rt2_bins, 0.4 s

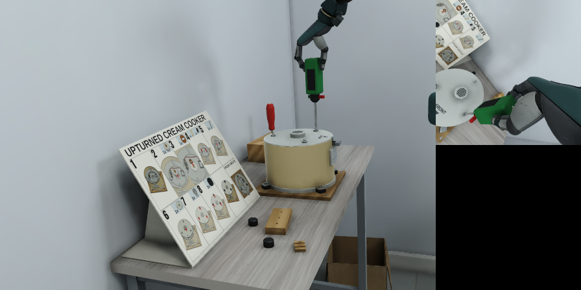R 179 -460 359, -23 -11 -97, 56 -82 -4, 34, tips 25 22 124, 22 72 125, 8 70 125. Base. Camera 1092 635 499, -44 -86 -25, -87 48 -10

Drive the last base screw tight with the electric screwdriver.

0 128 128 127 128 128 128 203 128 128 128 128 128 128 128 128 128 128 128 128
